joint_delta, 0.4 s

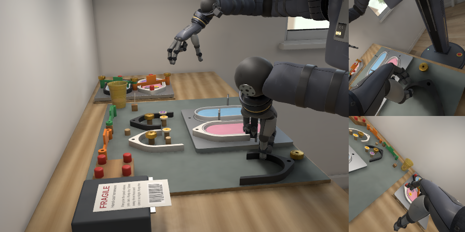R joints 74 81 -72 110 78 -57 17, 519 -370 146, 0 1 -100, 97 26 0, 96, tips 15 -11 123, 24 104 125, 7 104 125, -10 40 66, -21 39 59. L joints 47 53 -54 102 103 -87 -78, 420 210 30, 0 0 -100, 47 88 0, 18, tips 15 -30 124, 23 -64 125, 6 -63 125, -10 -40 66, -22 -39 60. Torso joints 641. Base. Camera 682 869 360, -8 -94 -33, -99 10 -3

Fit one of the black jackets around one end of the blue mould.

R501499501499501498500500t500500500i500500500m500500500r500500499l500500500 L498501492496498508493499t500498500i500501500m500502500r500500500l500500500 T499 B500500500
